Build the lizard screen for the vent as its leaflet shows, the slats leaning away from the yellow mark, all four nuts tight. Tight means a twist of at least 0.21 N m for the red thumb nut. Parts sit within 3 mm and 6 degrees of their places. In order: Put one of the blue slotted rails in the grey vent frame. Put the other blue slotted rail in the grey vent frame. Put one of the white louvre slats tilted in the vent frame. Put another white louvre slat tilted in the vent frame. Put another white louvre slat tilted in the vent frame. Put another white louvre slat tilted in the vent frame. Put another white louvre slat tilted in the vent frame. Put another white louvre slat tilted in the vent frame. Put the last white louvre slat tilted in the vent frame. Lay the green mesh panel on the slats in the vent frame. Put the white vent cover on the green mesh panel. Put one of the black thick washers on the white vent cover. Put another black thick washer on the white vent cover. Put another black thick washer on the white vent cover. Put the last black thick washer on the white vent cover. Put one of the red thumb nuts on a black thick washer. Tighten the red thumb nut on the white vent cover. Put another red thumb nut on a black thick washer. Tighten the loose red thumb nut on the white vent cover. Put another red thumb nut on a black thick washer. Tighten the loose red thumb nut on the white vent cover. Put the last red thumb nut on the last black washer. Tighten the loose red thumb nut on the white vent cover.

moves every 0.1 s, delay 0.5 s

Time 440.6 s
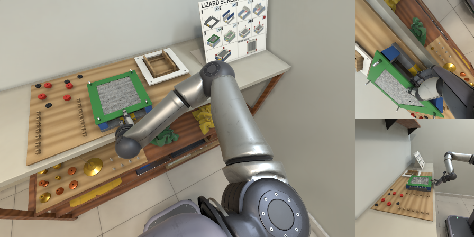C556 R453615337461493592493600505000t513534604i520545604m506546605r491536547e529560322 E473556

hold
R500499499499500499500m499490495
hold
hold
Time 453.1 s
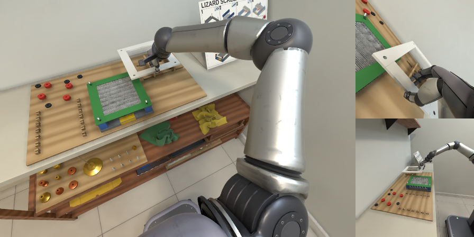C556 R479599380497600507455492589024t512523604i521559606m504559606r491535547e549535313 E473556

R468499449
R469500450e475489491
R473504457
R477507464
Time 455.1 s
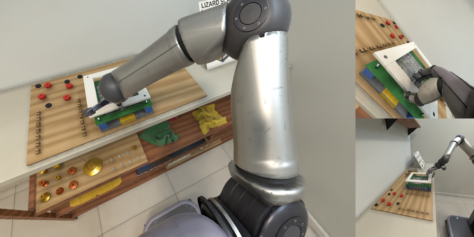C556 R452602338496600507455492589024t514522604i521559606m504559606r491536546e530523306 E473556

hold
R500500499500499501500
R500501499
R501502499t501526491i497483495m500484493
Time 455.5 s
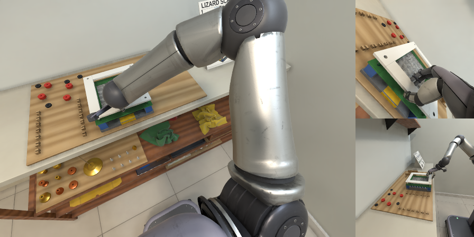C556 R452606337495599510454489588024t514522604i521559606m504559606r491536546e529524306 E473556

hold
R500500499
R498500499
hold
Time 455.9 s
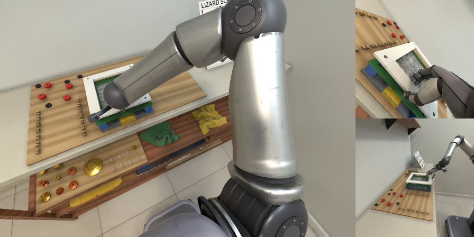C556 R452606337495599510454489588024t514522604i521559606m504559606r491536546e529524306 E473556

R498500498
hold
R501500497
R501500498
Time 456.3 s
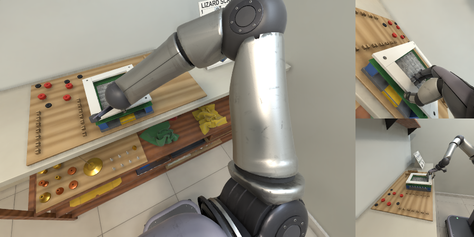C556 R453607337495599510453489588024t512522604i519558606m505559606r491536546e529524307 E473556

R501500499
R500501500
R499502500
hold
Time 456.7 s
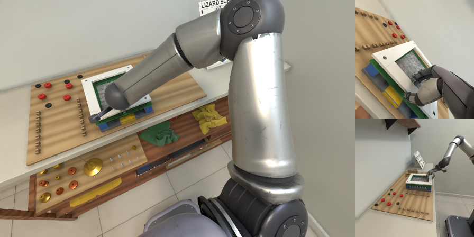C556 R452607337495599510453489588024t512522604i519558606m505559606r491536546e529524307 E473556

R499501499
hold
R500500499
hold
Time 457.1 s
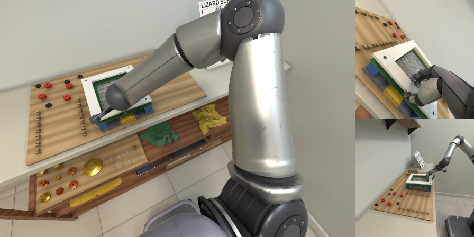C556 R453607337495599510453489588024t512522605i519558606m505558606r491536546e529524307 E473556

hold
hold
hold
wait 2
R500496499
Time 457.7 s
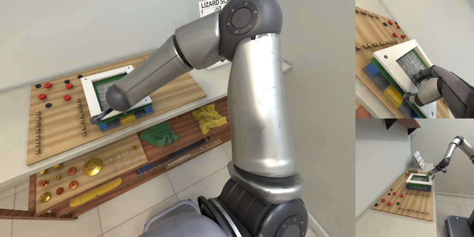C556 R452608337495599510453489588024t512521605i519558605m505558606r491536546e529525307 E473556

R500493499t504527490i499485495
R500490499
R500489499
R500490499
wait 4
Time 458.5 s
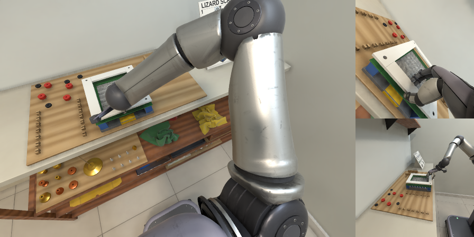C556 R453607337495599510453489588024t512521605i519558606m505558606r491536546e529524307 E473556

hold
R498500500500501501500
R497502500499502501500
hold
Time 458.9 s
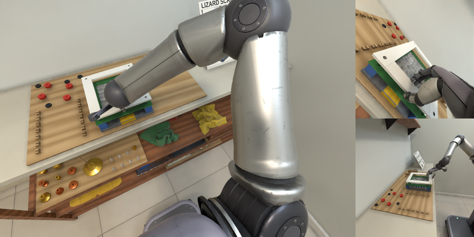C556 R453605337495599510453489588024t512521605i519558606m505558606r491536546e530523306 E473556

hold
hold
hold
hold
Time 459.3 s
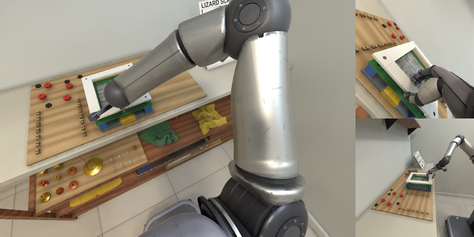C556 R453605337495599509453489588024t512521605i519558606m505558606r491536546e530523306 E473556

hold
R500500499501500500500
R500502499
R501502499
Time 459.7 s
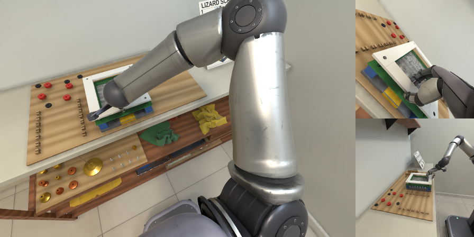C556 R452606337494600508455490589024t513521605i519558606m505558606r491536546e529524306 E473556

hold
R500500500501500500500
R499500500
R498500499
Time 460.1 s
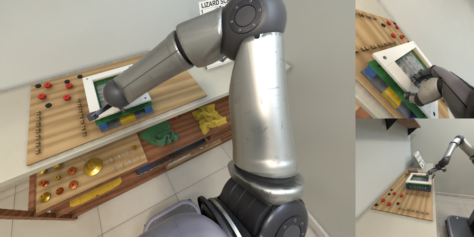C556 R452606337494599508455490589024t513521605i519558606m505558606r491536546e529524306 E473556

R498500497
R499500497
R501499497
R501499499
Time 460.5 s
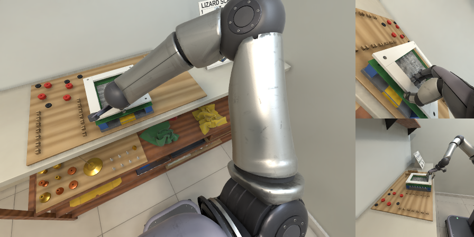C556 R452607337495599508455490589024t513521605i519558606m505558606r491536546e529524306 E473556

R501500500
R500501500
R499502500t502526491
R499502499
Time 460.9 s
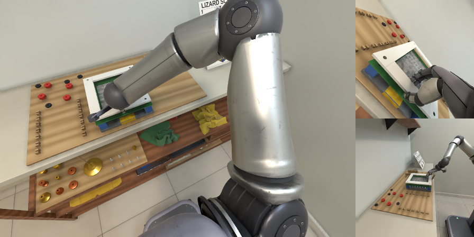C556 R452607337495599509455490589024t513521605i519558606m505558606r491536546e528524306 E473556

hold
hold
hold
R500498499
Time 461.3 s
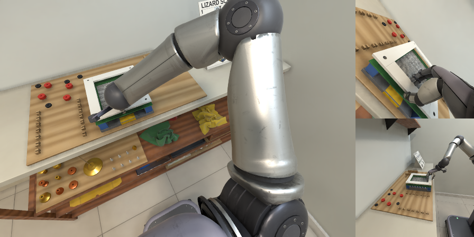C556 R452607337495599508455490589024t513521605i519558606m505558606r491536546e528524307 E473556

hold
hold
R500500499
R500501499501501500500
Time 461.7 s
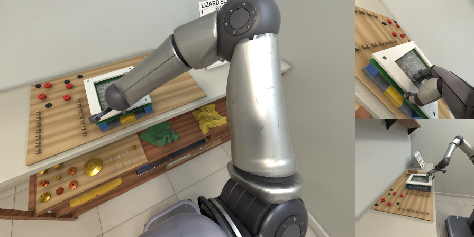C556 R452608337495600508455490589024t512521605i519558606m505558606r491536546e528525307 E473556

R500502499
R500501500
hold
R499500500
R498500499
R498500497
R499500497
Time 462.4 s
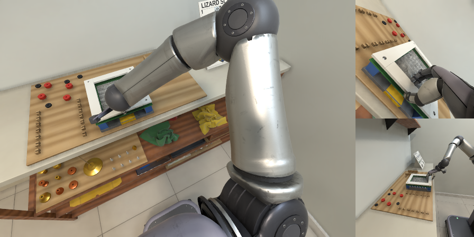C556 R452609337495599509455490589024t512521605i519558606m505558606r491536546e528525307 E473556

R501500497
hold
R501500500
R500503500
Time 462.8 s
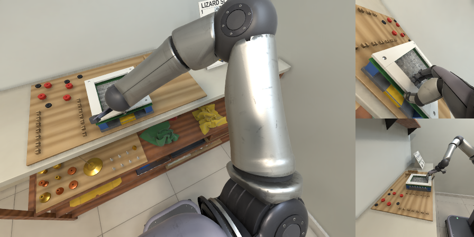C556 R452609338495599509456490589024t512521605i519558606m505558606r491536546e527525307 E473556

R499506500
hold
R499503499
hold
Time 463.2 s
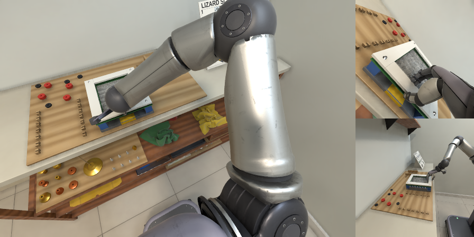C556 R452610337495599509456490589024t512521605i519558605m505558606r491536546e527525307 E473556

hold
hold
R500499499500500500500t502520494i499488496m500488494
Rt501507499i500496499m500496499
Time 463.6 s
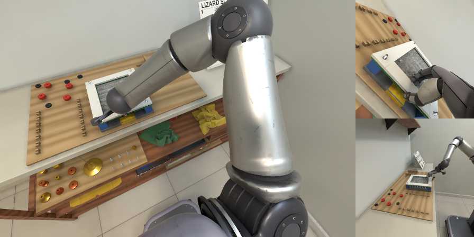C556 R452612337495599509456490589024t512521605i519558605m505558606r491536546e526526308 E473556

Rt500499500i500501500m500501500
Rt500498500i500502500m500502500
Rt500497500i500503500m500503500
Rt500497500i500504500m500504500
Rt500494500i500505500m500505500r500499504
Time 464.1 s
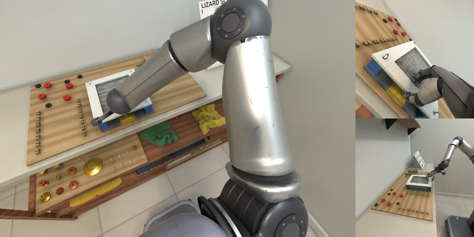C556 R452612337495600508456490589024t512521605i520558605m505558606r491536546e526526308 E473556

Rt501496500i500503500m500503500r501497505
Rr500498506
Rr500499505
R500498499r500500504
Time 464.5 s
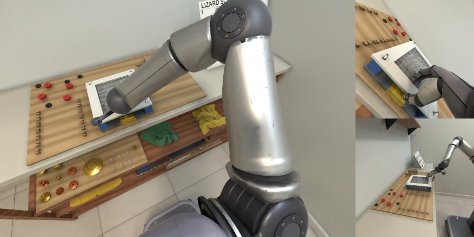C556 R452612337495600509456490589030t512518605i520561606m505561606r491536546e526526308 E473556

R500491499m500500499
R499483499
R499476499e510491495
R499474499
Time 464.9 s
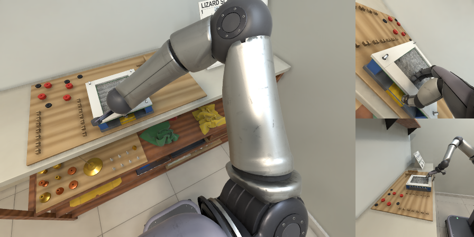C556 R452612337495599509456490589038t513514605i520565606m505565606r491534552e526526308 E473556

R500480499
hold
hold
hold
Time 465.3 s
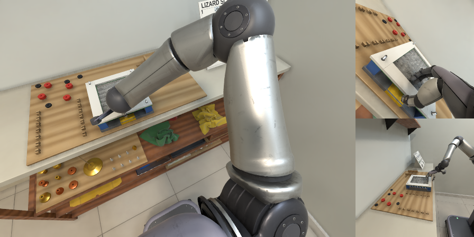C556 R452609337495600509456490589038t513514605i520565606m505565605r492534555e528524307 E473556

hold
R500495499t500501500i500499500
R500492499t500507499i500496500m500497500
R499492499t500502500i500498500m500498500
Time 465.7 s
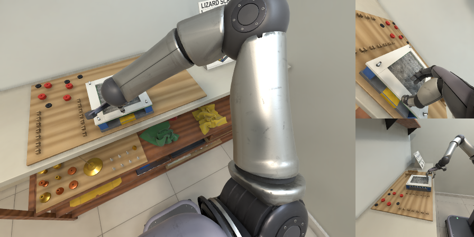C556 R452604337495599509456490589038t513514605i520565606m505565605r492534555e529523306 E473556

R499494499t500508498i500496499m500496499
Rt500499500i500501500m500499500
Rt500498500i500501500
Rm500501501
hold
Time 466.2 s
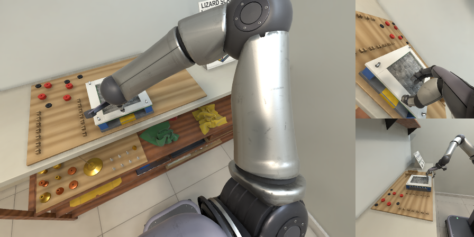C556 R452602337495600509456490589036t513515605i520564606m505564605r492534555e530523305 E473556

hold
R500500499 B502504500
B506512500
B511521500
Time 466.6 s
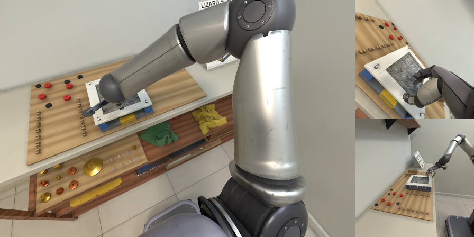C556 R452601337495600509456490589031t513518604i520562605m505562605r492534555e530522305 E473556

B516529500
B520537500
B523544500
B525549500
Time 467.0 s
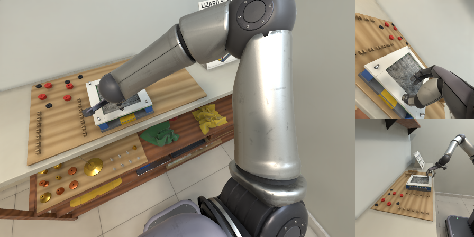C556 R452601337495599509456490589034t513516604i520563605m505563605r492534555e530522305 E473556

B528554500
B531558500
B532561500
B533563500
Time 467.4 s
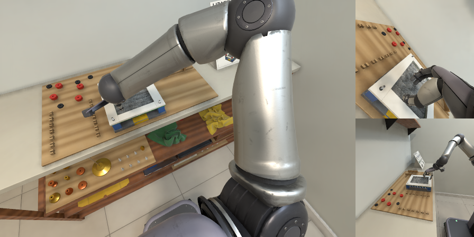C556 R452601337495599509456490589034t513516604i520563605m505563605r492534555e532522305 E473556

B533563500
B532562500
B531559500
B529556500
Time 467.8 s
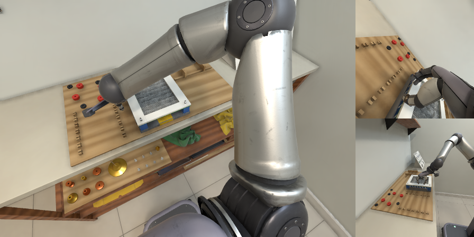C556 R452601337495599509456490589034t513516604i520563605m505563605r492534555e530522305 E473556

B527551500
B524546500
B521539500
B517532500
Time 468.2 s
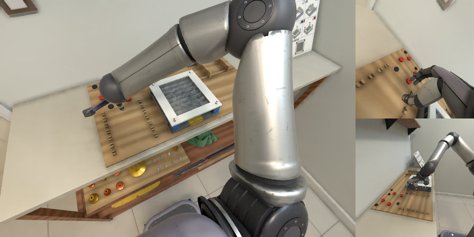C556 R452601337495600509456490589034t513516604i520563605m505563605r492534555e531522305 E473556

B512523500
B508515500
hold
hold
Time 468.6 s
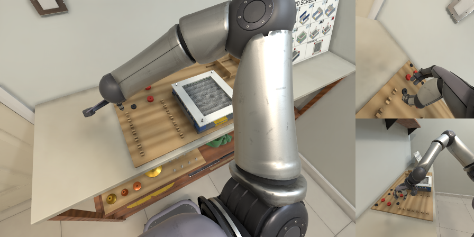C556 R452601337495600509456490589034t513516604i520563605m505563605r492534555e533522305 E473556

hold
hold
hold
hold
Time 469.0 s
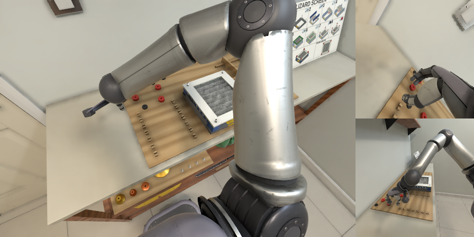C556 R452601337495600509456490589034t513516604i520563605m505563605r492534555e532522305 E473556

hold
hold
Ri500501500
Rt500494501i499507501m500494497
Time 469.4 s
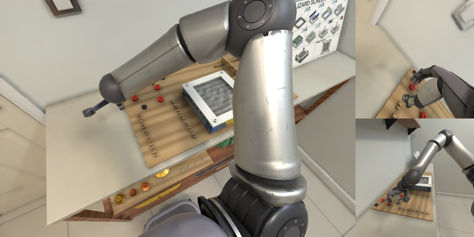C556 R452601337495599509456490589034t513516604i520563605m505563605r492534555e530522305 E473556

Rt500485501i497516501m499479482
Rt500478500i495522499m500477469
Rt500479498i495519497m501483465
Ri496511497m501494478
Rm500499489
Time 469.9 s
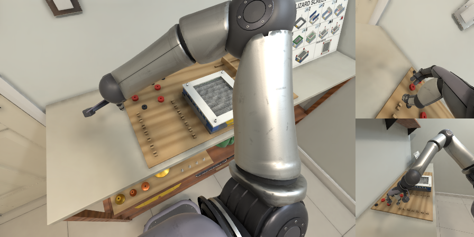C556 R452601337495600509456490589034t513516604i520563605m505562605r492534555e530522305 E473556

Rm500499495
hold
Rt500501500i499498501
R501501500500497500500t500508501i499489498m500500499
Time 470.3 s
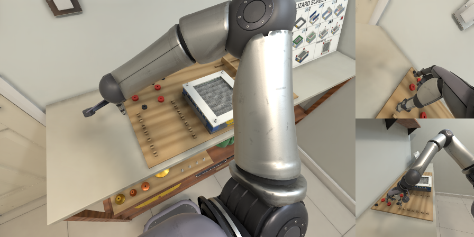C556 R452601337495600509456490589053t513495605i515585605m505538575r492534555e530522305 E473556

R503503503500492499500t500511497i499483490
R506507506500485499500t500513492i500485488
R509510510499477498500t500513487i501490490
R511513512499470498500t500511489i501491495
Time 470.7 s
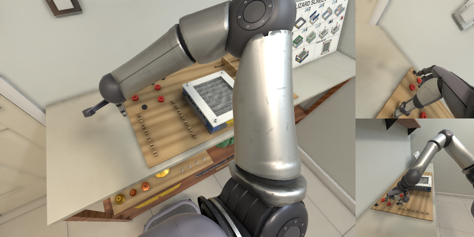C556 R452601337495600509456490589060t513490603i513589604m505536563r492534555e530522305 E473556

R513515514499467497500t501510493i501497498
R513516515499466498500t500504498i500496500e525519513
R513516515499466498500t500503499i500499500e527527517
R513515516499466498500t500503500i501495499m500500499
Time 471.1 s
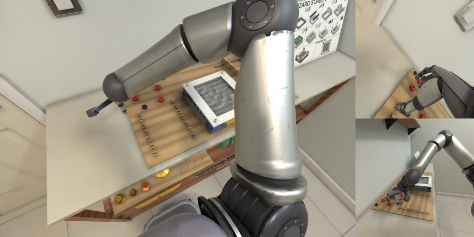C556 R453602338495600508450490586040t513501601i512572596m505536563r492534555e532523306 E473556

R513515516500465498500t500502500i500499500m501500500
R513515516500465498500t500503500i501495499m500500499r500500499
R514516515499464498500t501509498i502491497m500500497r500500497
R514515515499464498500t501500500i500501500m499500500r500500501
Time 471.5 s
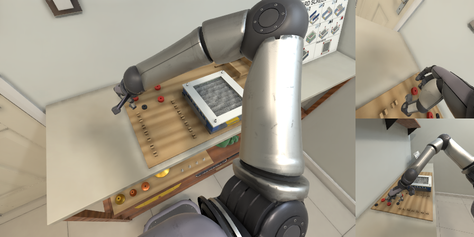C556 R457607342496600505424494564024t513514591i513565591m505536563r492534555e540527309 E473556

R514515514499464498500t500498500m500500501
R512513512499468499500t500495501m500500502r500500502
R509511509499474499500i499503501
R506507506500482500500
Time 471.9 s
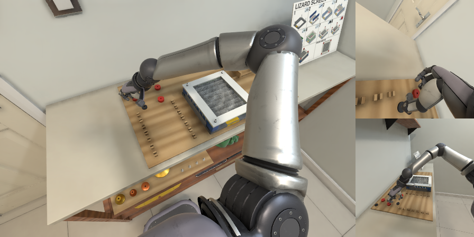C556 R461612347497600502406497533020t513516591i514561591m506536562r492534555e549541316 E473556

hold
hold
R500500499
hold
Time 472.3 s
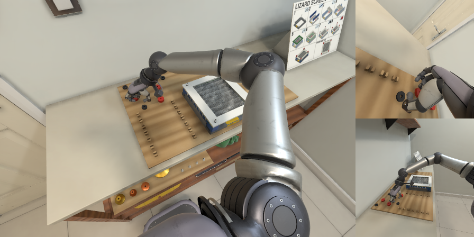C556 R465617352499600500400499496019t514517590i514562591m505536562r492534556e551556321 E473556

hold
R500509499500500499500
R500518499
R500525499
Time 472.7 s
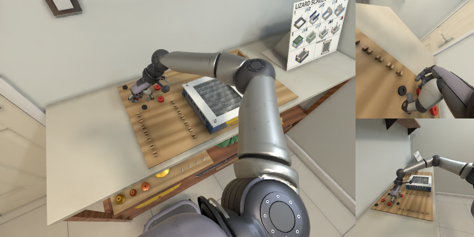C556 R467619354499600500402499480021t514516591i513563592m505536562r492534556e550560321 E473556

R500525500
R500521499
R499515499
hold
hold
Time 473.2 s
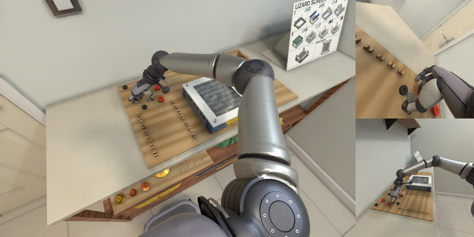C556 R467622354500600500402500480021t514516591i513563592m505536562r492534556e549561322 E473556

hold
R500501499t500504500i500496500
Rt500505500i500495500
hold
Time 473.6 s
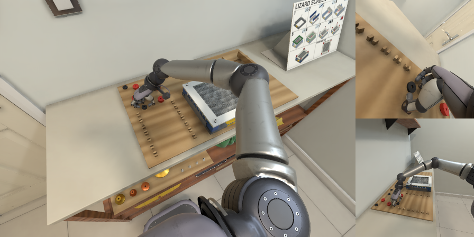C556 R467628354500600499402500480021t514516591i513563592m505536562r492534556e548564322 E473556

Rt500503500i500496501
Ri500496501
Rt500502500i500496501
Rt501502500i501495500
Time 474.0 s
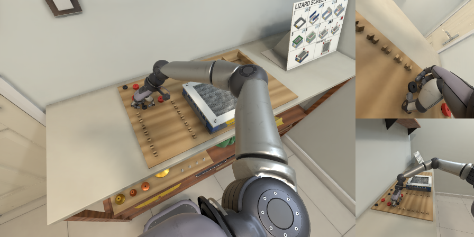C556 R467629354500600500402500480017t514519591i514560591m505536562r492534556e548564322 E473556

Rt500501500i500499500
Rt500501499i500498499m500500499r500500499
Rt500503498i500497498m500500497r500500497
hold
